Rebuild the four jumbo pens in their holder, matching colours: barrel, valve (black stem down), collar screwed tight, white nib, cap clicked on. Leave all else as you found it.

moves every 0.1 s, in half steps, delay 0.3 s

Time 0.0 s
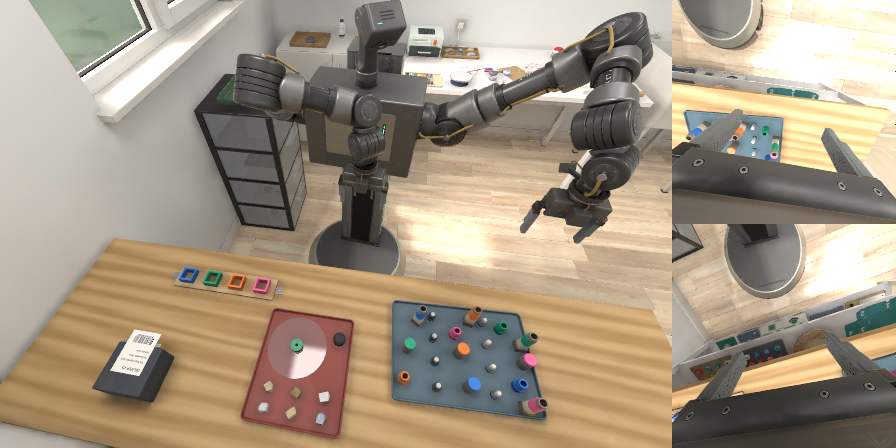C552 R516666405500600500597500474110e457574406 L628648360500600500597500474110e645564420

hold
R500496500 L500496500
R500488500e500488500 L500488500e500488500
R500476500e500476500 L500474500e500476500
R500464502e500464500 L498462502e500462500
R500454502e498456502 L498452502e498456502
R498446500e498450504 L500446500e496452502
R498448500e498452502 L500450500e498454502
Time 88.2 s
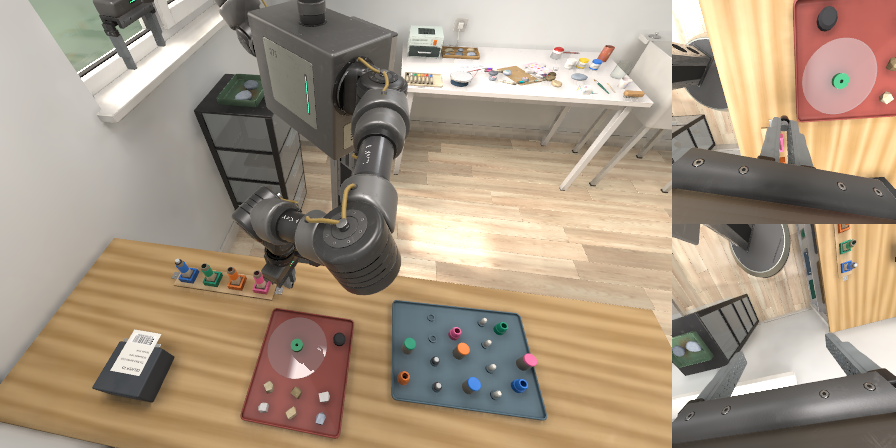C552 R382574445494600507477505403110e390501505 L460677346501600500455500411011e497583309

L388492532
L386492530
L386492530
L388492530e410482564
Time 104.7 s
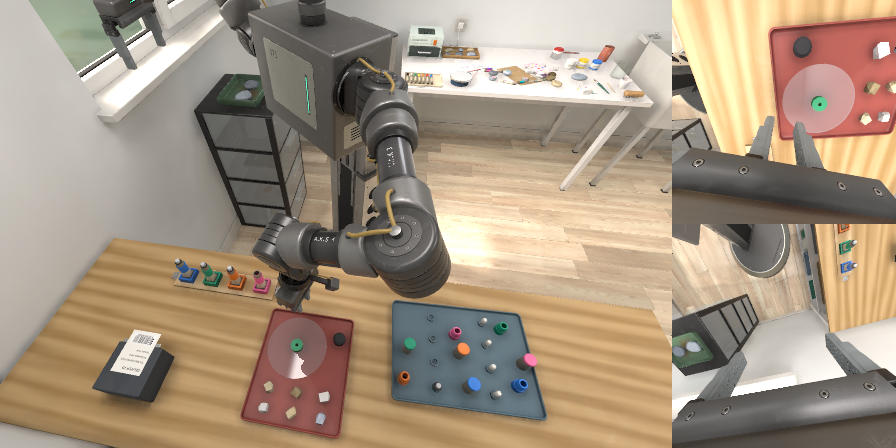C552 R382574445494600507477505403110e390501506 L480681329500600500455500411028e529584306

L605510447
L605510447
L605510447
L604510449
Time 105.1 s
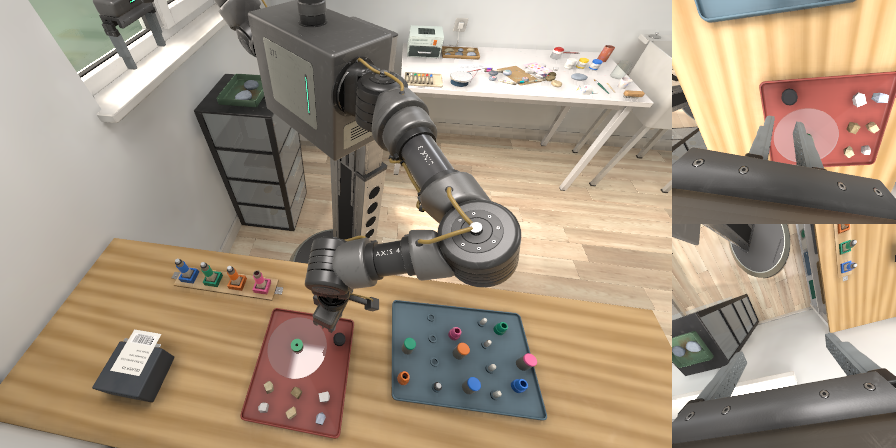C552 R382574445494600506477505403110e390501506 L501683318500600500455500411028e554585312

L604510449
L605510447
L605508447
L605508447
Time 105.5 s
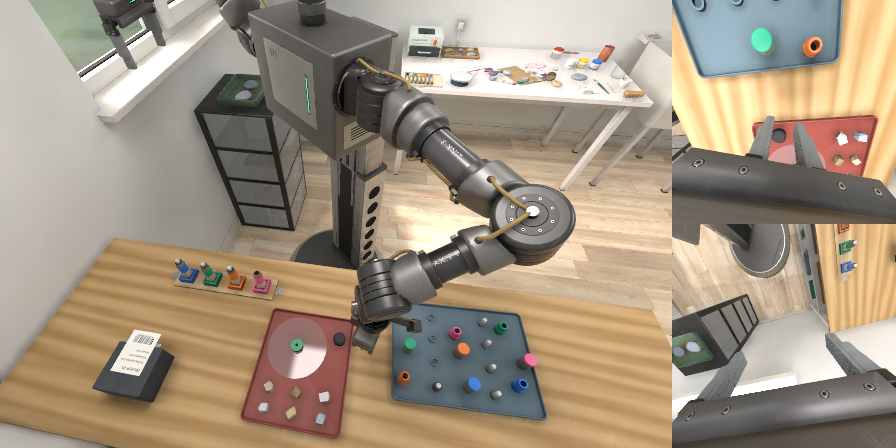C552 R382574445494600506477505403110e390501506 L521685307500600500455500411028e572585321

L605510447e538504536
L600512449e531508530
L587514455
L572518464
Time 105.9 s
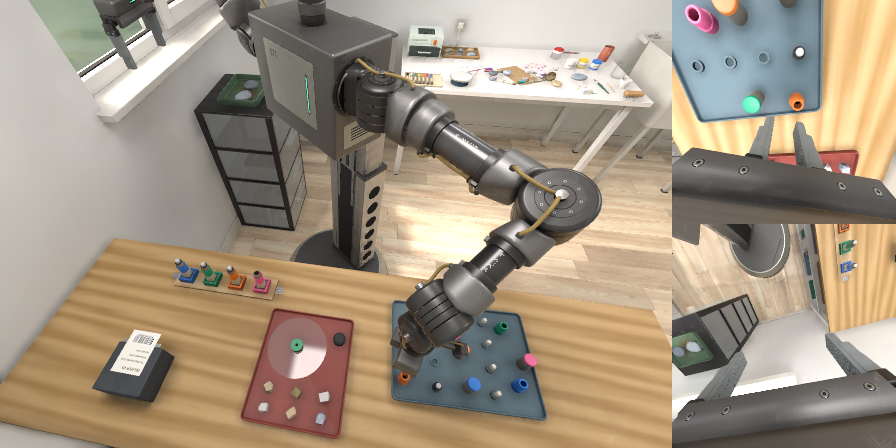C552 R382574445494600506477505403110e390501506 L542687296500600500455500411028e582585328

L547522477
L524524487
L507520495
L502512498
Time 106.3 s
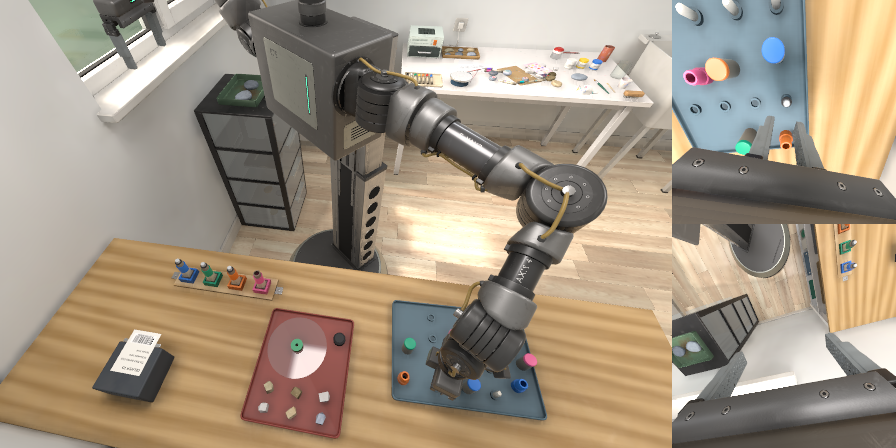C552 R382574445494600506477505403110e390501506 L557691288500600500455500411028e585586330

L498504502
hold
hold
L500500500
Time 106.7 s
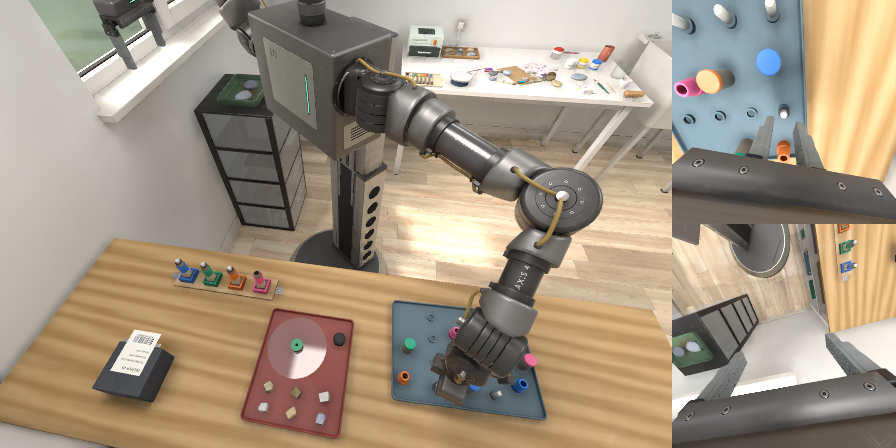C552 R382574445494600507477505403110e390501506 L558694288500600500455500411028e583586329

hold
L500508500
L500524500
L502538500
L502542500
L500534500
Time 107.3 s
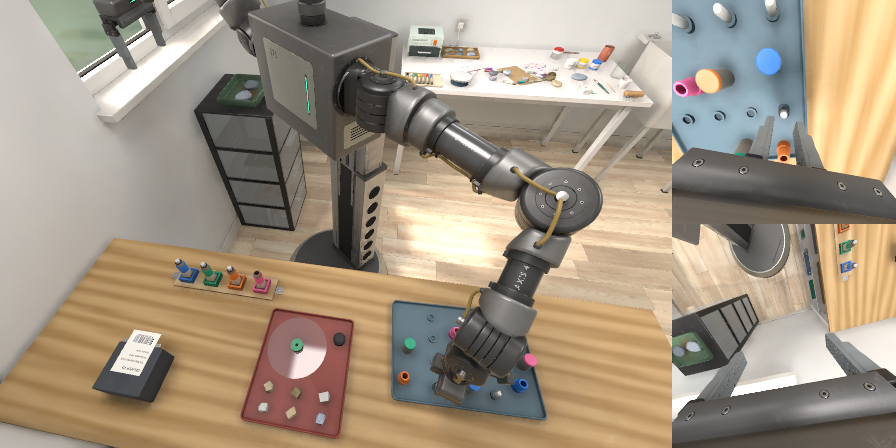C552 R382574445494600507477505403110e390501505 L558695288500600500455500411028e582586328

L500520500
L500508500
hold
hold
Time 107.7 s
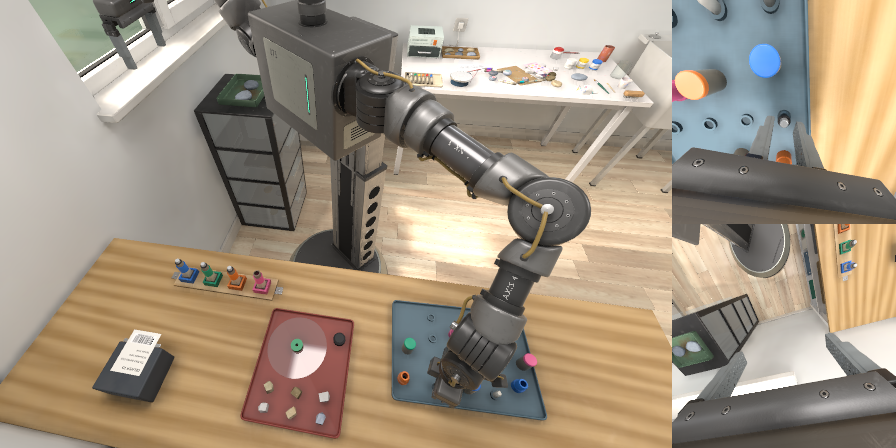C552 R382574445494600507477505403110e390501505 L558702288500600500455500411028e578587325

hold
L500500500500500500480
hold
hold
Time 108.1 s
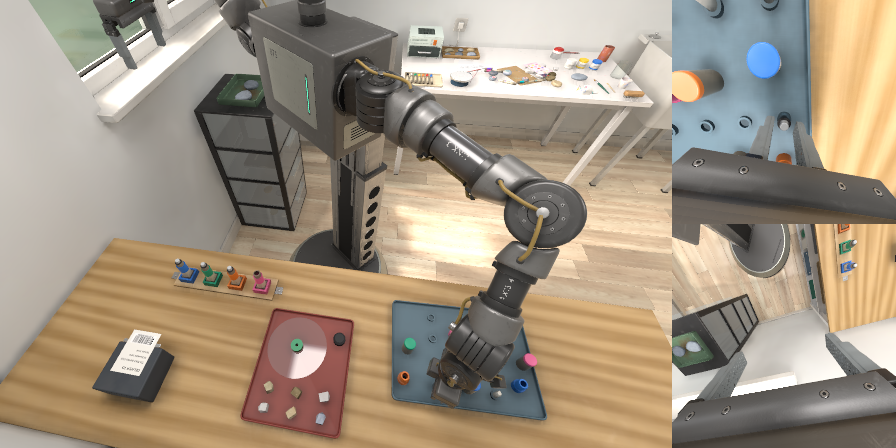C552 R382574445494600506477505403110e390501505 L558703288500600500455500411028e578587325

hold
hold
L500500500500500500497
L500500500500500500497
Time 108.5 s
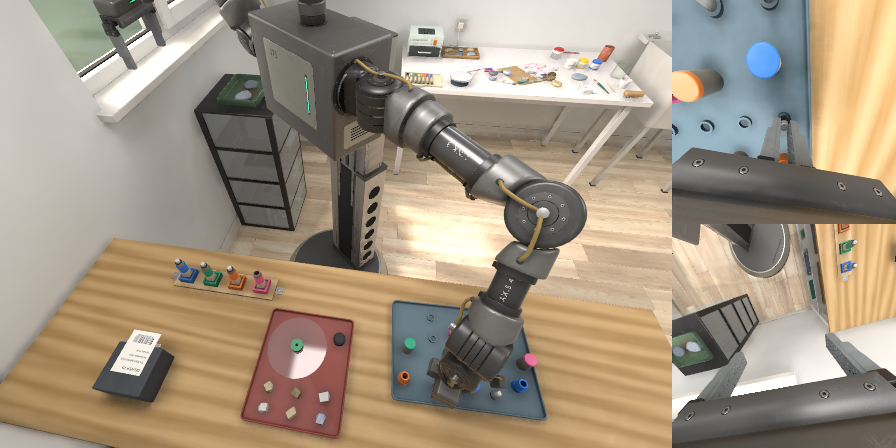C552 R382574445494600507477505403110e390501505 L558703288500600500455500411011e578587325

L500500500500500500504
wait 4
L500478502
L500454502
L500426500
L496416502
L476424513
L453444527
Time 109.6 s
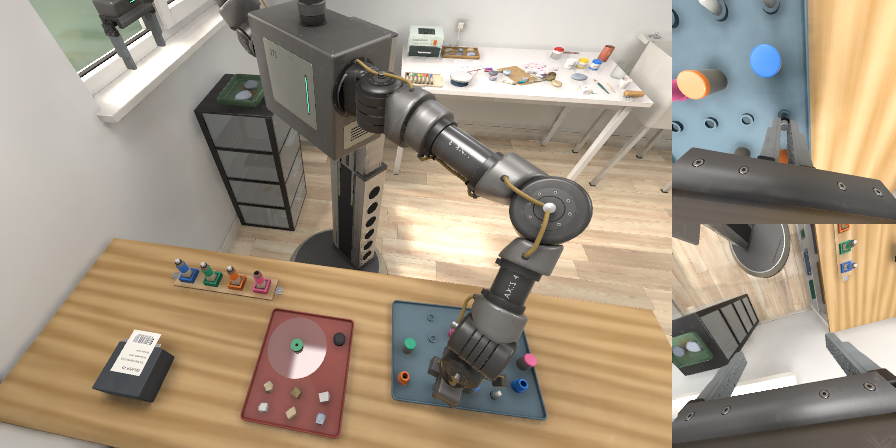C552 R382574445494600507477505403110e390501505 L558697288500600500455500411011e583586329

L423466542
L404480552
L395488557
L395490559
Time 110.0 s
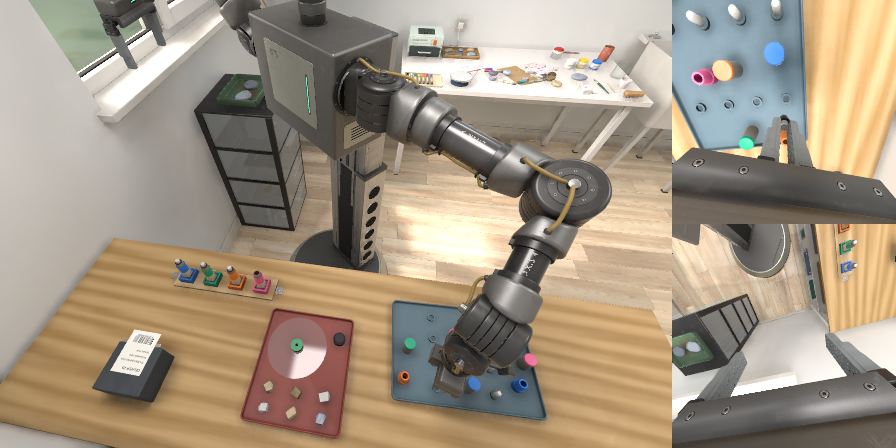C552 R382574445494600507477505403110e390501505 L552683291500600499455500411011e587585332

L395492561
L393492560
L395492559
L395490559
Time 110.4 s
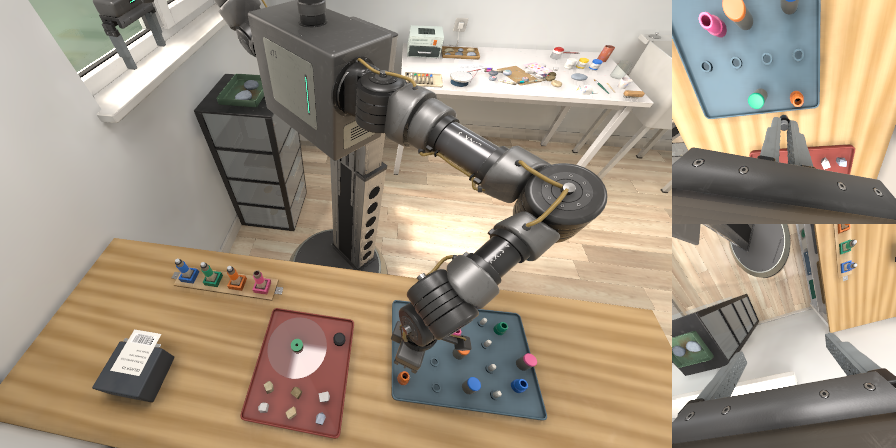C552 R382574445494600507477505403110e390501505 L532681303500600499455500411011e579585325

L395490559e407496447
L393490558e391494448
L395490559e383494453
L395492559e374498460
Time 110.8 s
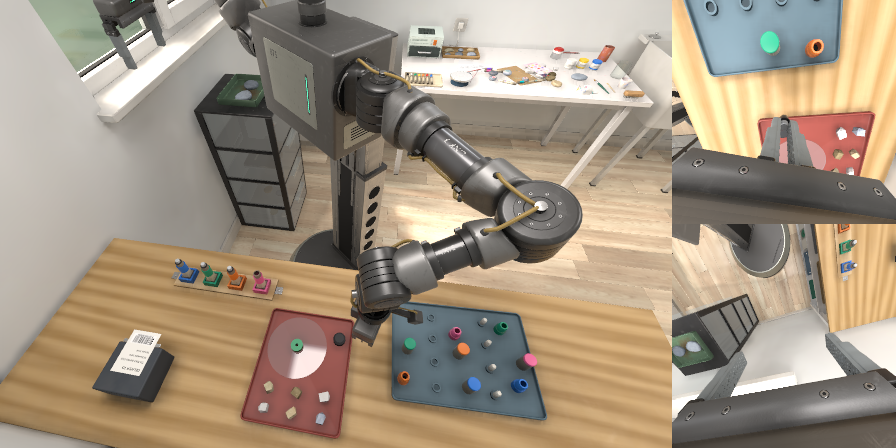C552 R382574445494600507477505403110e390501505 L511679315500600500455500411011e563585316

L397490559e373498468
L395490559e364496477
L395490559e365494485
L395490559e360492496
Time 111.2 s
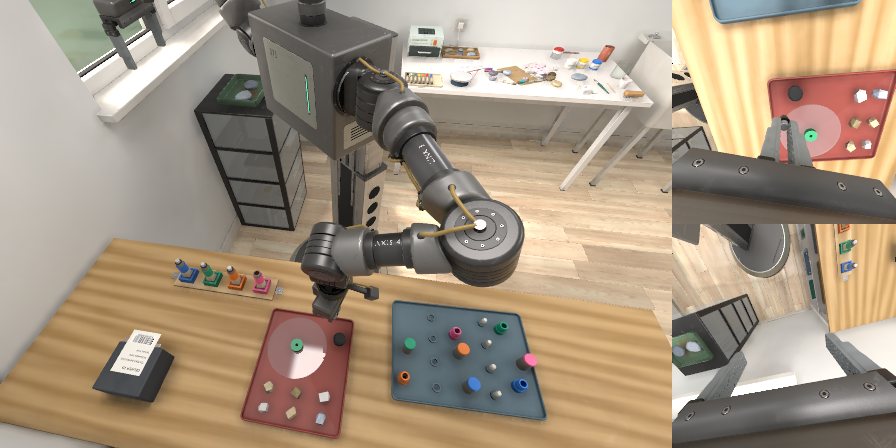C552 R382574445494600507477505403110e390501505 L490678327500600500455500411011e538584307

L393490560e356488506
L395490559e365486515
L395492559e368488528
L399494559e373478536
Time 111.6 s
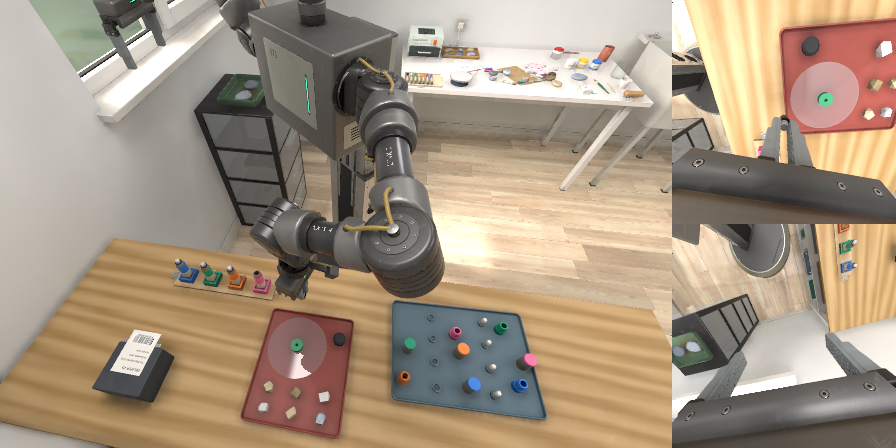C552 R382574445494600507477505403110e390501505 L469676339500600500455500411011e510582307

L408496552e389478538
L423502542e411488536
L449512528
L472522515
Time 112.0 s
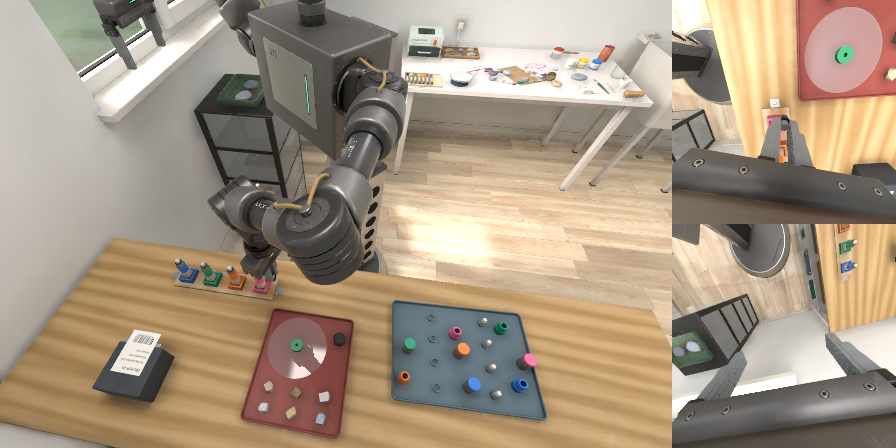C552 R382574445494600507477505403110e390501505 L449674351500600500455500411011e484578314

L489518505
L498512502
L502506500
hold
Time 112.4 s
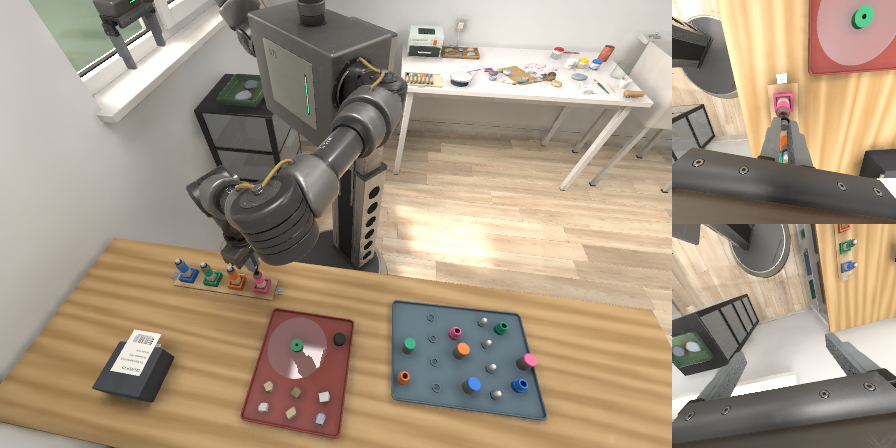C552 R382574445494600506477505403110e390501505 L439677357500600500455500411011e476580318

hold
hold
hold
L500510500
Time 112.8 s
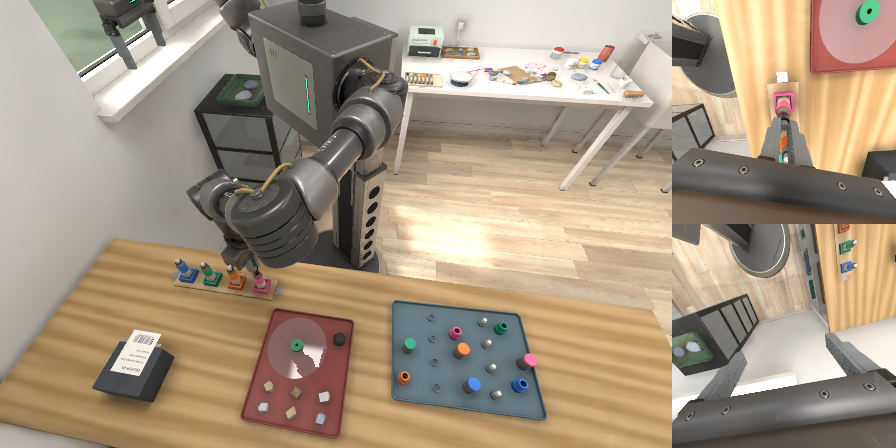C552 R382574445494600507477505403110e390501505 L439678357500600500455500411011e476581318

L500522500
L500528500
L500526500
L500518500
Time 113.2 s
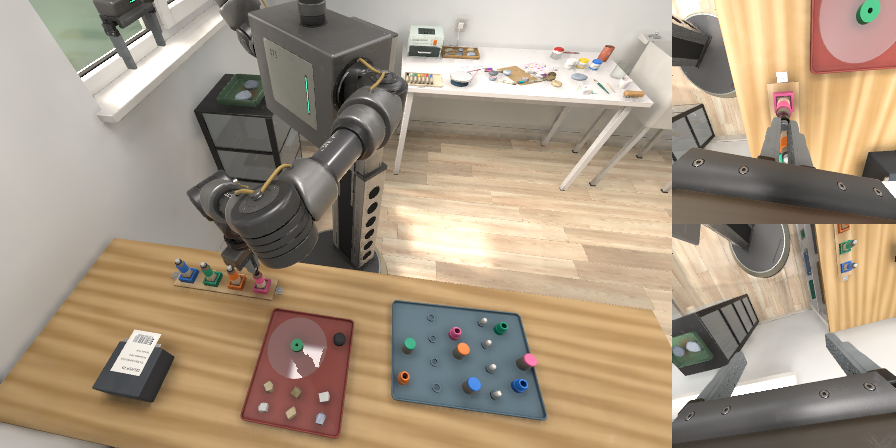C552 R382574445494600507477505403110e390501505 L439680357500600500455500411011e476583318

L500512500
hold
hold
hold
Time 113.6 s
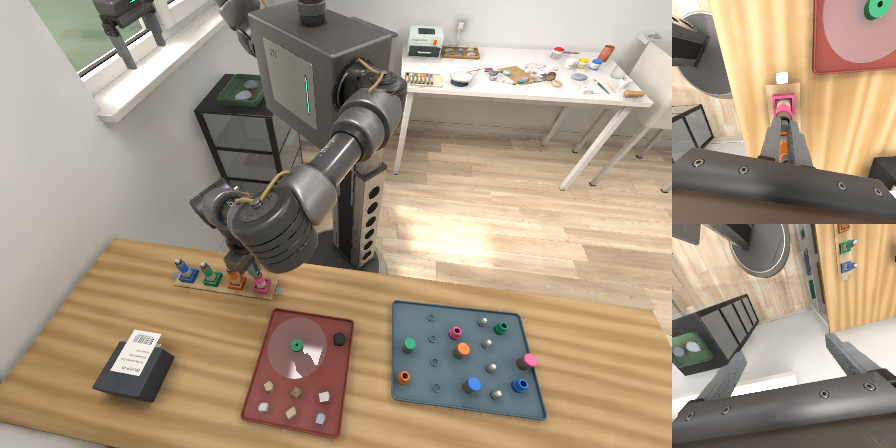C552 R382574445494600507477505403110e390501505 L439684357500600500455500411011e476586318

L500500500500500500517
hold
hold
hold
hold
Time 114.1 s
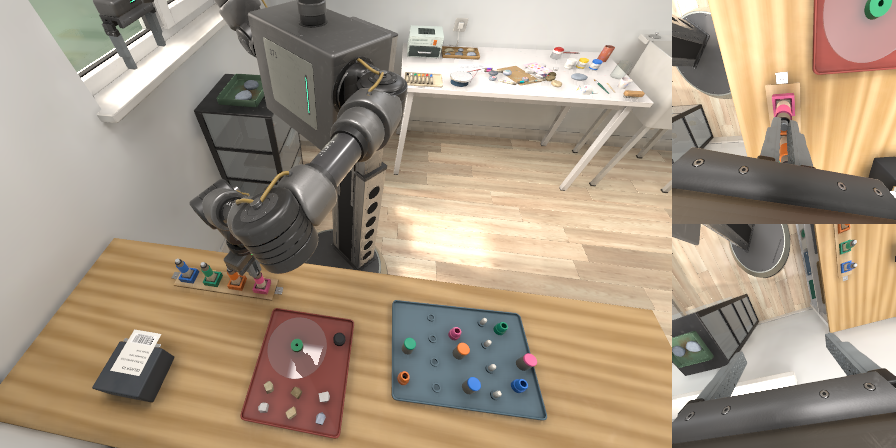C552 R382574445494600507477505403110e390501505 L439684357500600500455500411012e476586318

hold
L502480500
L506460499500500500515
L527454491500498500500
L555466480500496500500
